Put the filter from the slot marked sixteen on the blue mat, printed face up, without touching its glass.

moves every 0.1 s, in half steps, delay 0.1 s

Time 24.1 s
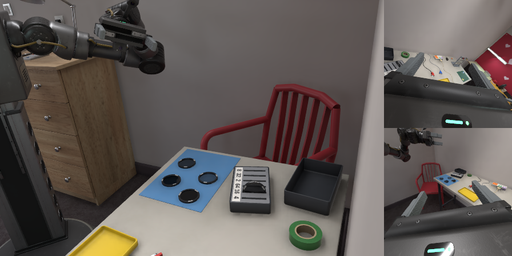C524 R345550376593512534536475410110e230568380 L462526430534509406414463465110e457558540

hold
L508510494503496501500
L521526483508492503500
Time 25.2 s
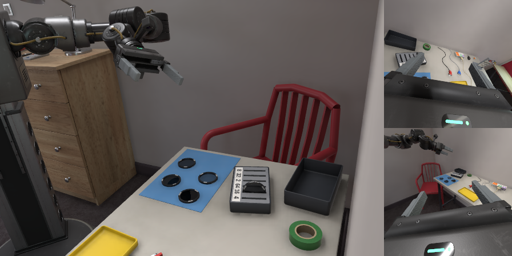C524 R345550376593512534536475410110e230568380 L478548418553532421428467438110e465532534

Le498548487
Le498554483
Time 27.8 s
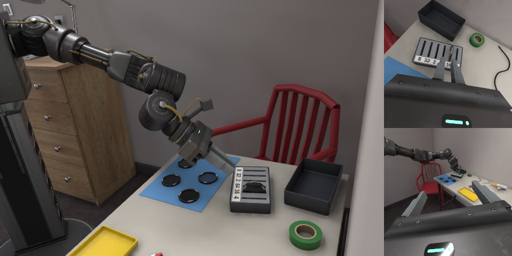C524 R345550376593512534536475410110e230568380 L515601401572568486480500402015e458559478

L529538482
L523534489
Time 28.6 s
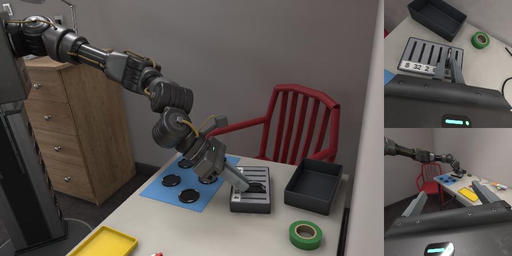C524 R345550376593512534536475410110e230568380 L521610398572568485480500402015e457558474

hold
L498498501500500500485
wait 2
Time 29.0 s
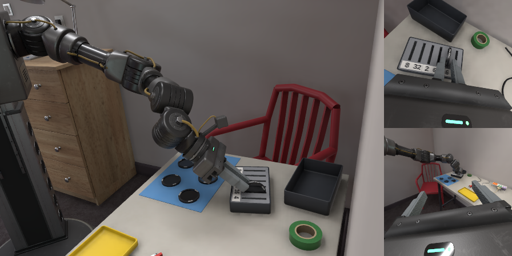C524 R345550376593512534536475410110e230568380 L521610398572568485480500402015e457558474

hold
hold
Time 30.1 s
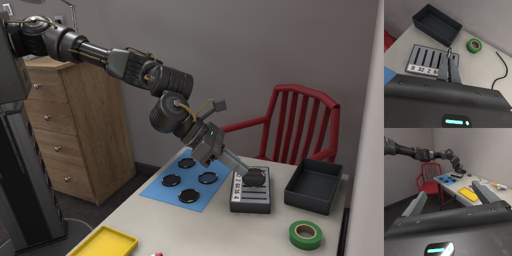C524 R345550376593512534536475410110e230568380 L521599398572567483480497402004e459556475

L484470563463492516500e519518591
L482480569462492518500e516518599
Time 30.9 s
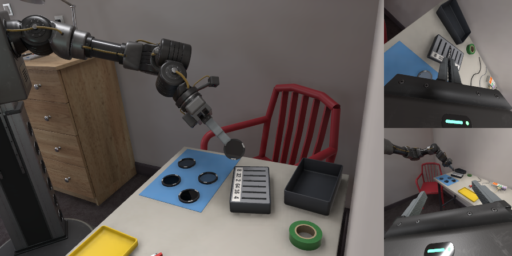C524 R345550376593512534536475410110e230568380 L514593424558569458498449414004e464556512

L481518562474492528500e504420600
L484520554477494526500e507384579
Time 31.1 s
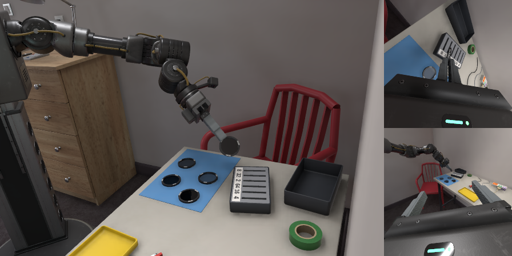C524 R346550376593512534536475410110e230568380 L511595431554570453507441420004e464551523

L486524549479494526500e508338545
L482534546478494528500
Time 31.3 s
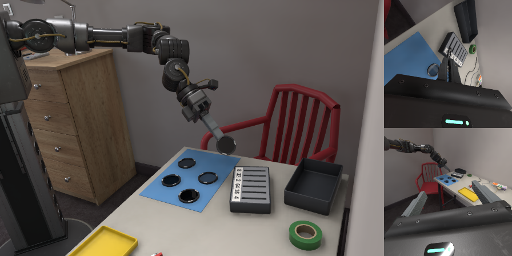C524 R346550376593512534536475410110e230568380 L510597436549571448514436425004e465541531

L484540545479494530500
L489544536483494528500
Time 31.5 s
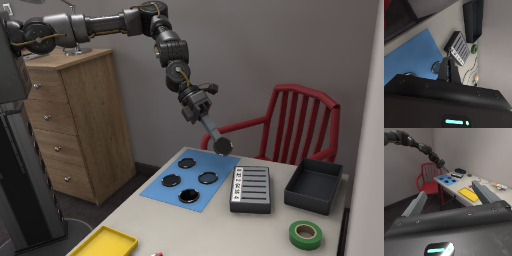C524 R345550376593512534536475410110e230568380 L508600440543571444521432430004e466524533

L497540526487494524500
L500530513493496517500
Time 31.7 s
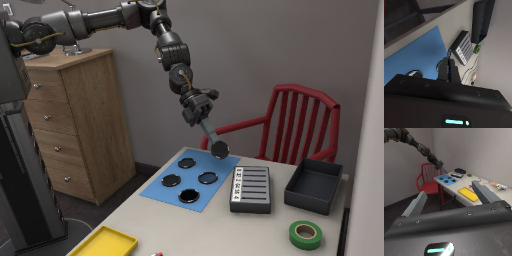C524 R345550376593512534535475410110e230568380 L507605443538571441529430434004e466517532

L501520506496496511500
hold
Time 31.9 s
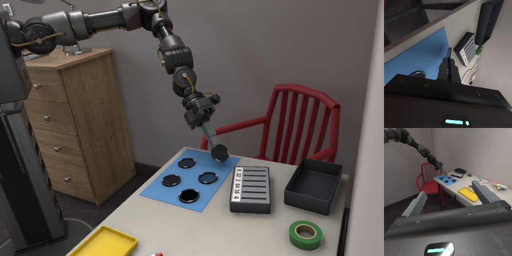C524 R346550376593512534536475410110e230568380 L507607444534572440534431436004e466518533

R497500499 L500502500
hold
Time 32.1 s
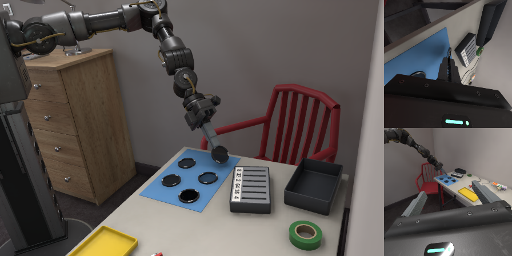C524 R345550376593512534536475410110e230568380 L507608444534572440535431437004e466520533

hold
L500512500
L498520501
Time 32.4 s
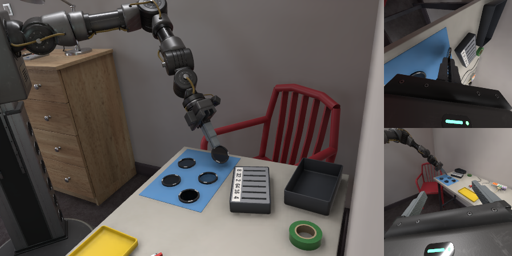C524 R345550376593512534536475410110e230568380 L508608444534572440535431437004e466520533

L498522501498500501500
L500516500498500501516
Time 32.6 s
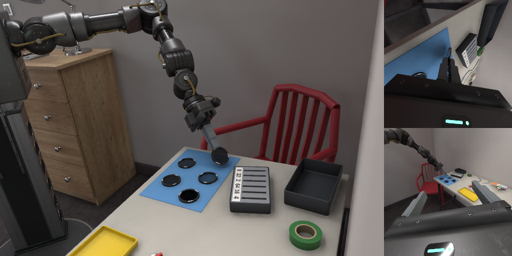C524 R345550376593512534536475410110e230568380 L507610444534572440535431437004e466522533

L500508500500500500500
hold
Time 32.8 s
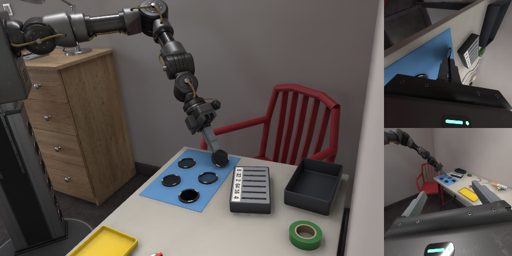C524 R345550376593512534536475410110e230568380 L507612444534572439535430438004e466524534

hold
L500502500
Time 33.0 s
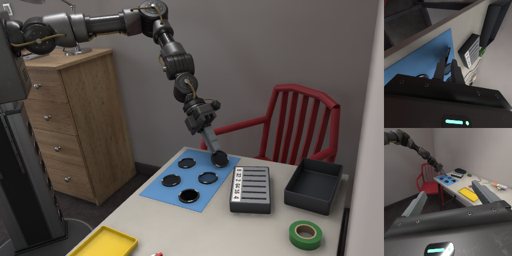C524 R345550376593512534536475410110e230568380 L507612444534572440535431437020e466524534

L497506504
L496512506
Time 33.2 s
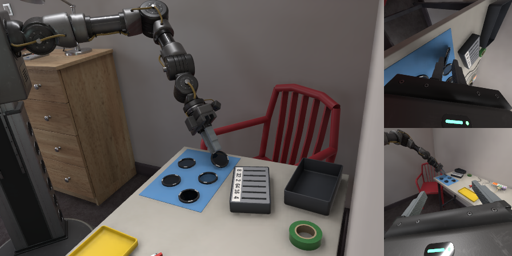C524 R345550376593512534536475410110e230568380 L507612444534572440535431437020e466524534

L495516509
L497518508
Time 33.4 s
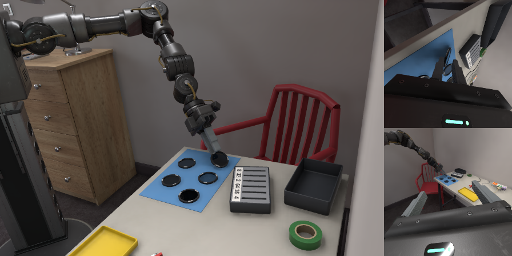C524 R345550376593512534536475410110e230568380 L507613445534572440535431437020e466525534

L496516506
L497514504
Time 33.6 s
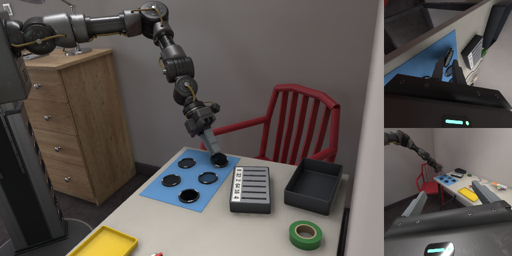C524 R345550376593512534536475410110e230568380 L507615446534572440535431437020e465526534

L497510504
hold
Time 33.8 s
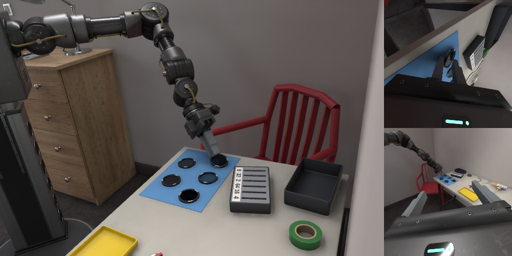C524 R345550376593512534536475410110e230568380 L506617446534572440535431437020e465527534

L500504500
L500502500
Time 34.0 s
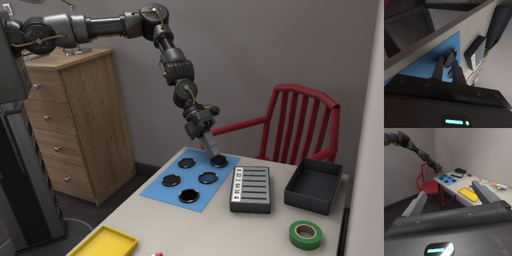C524 R345550376593512534536475410110e230568380 L506617446534572440535431437020e465527534

hold
hold
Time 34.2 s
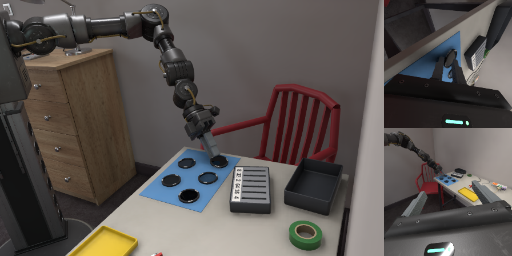C524 R345550376593512534536475410110e230568380 L506618446534572440535431437020e465528534

L497500504
L495498507
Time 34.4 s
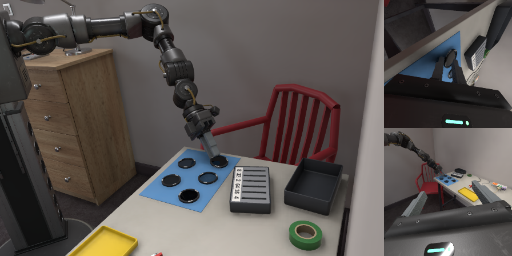C524 R345550376593512534536475410110e230568380 L506618446534572440535431437020e465528534

L494496510
L493490512
